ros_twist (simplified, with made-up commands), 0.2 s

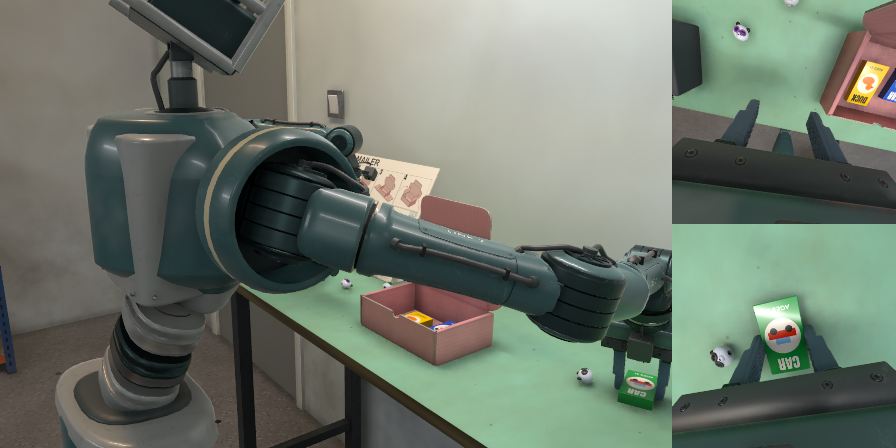R 602 -348 18, 20 7 -98, 35 -94 0, 48. L 445 216 152, 0 0 -100, -1 -100 0, 59. Base. Camera -277 -779 504, 56 79 -25, 82 -58 -1

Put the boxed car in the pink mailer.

right_twist: {linear: {x: -0.004, y: -0.001, z: 0.125}, angular: {x: 0.00, y: 0.00, z: 0.00}}
right_gripper: {position: 0.045}
left_twist: {linear: {x: 0.000, y: 0.000, z: 0.000}, angular: {x: 0.00, y: 0.00, z: 0.00}}
left_gripper: {position: 0.059}
cmd_vel: {linear: {x: 0.000, y: 0.000}, angular: {z: 0.00}}
